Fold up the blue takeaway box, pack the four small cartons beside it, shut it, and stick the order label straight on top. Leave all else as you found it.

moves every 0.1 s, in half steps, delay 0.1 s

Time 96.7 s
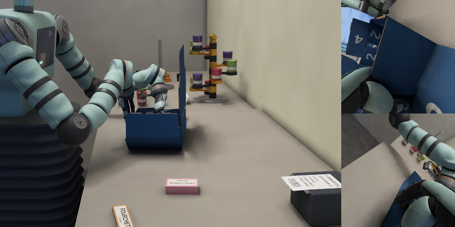C514 R462592625507600500510499600047t513510605i518569605m504569605e433577541 L495605651543590495511500599000t514467604i517458605m505457604e420580707

R482490484 L500516503500498484500
R474486462501500502500
R469484438504500502500m500501500 L501516502502500496500
R472482417507500502500e454500421
R479484403508500501500e441496411
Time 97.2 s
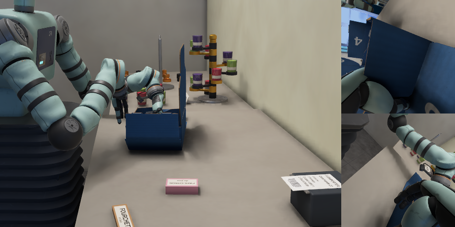C514 R456589614507600502510497599047t513510605i518569605m503569605e429577532 L495605651551586494510500599000t514467604i517458605m505457604e415583706

R482486398508500501500e433488408
R484486396510500502500e427480410
R486486397510502502500e424472415
R492488397507502502500e423466424
R496490396507500502500e423464434
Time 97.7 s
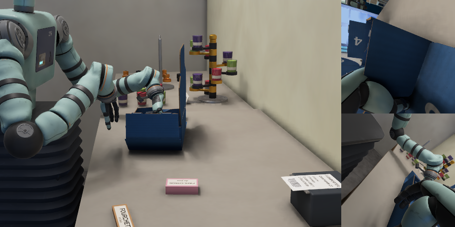C514 R452585587506599511511488599047t513510605i518569605m503570605e410573508 L495605651551586494510500599000t514467604i517458605m505457604e415583706

R502490397510500502500e428462445
R515490406510500502500e447468461
R533492421508502501500
R560494444507502502500
R585496465507500502500
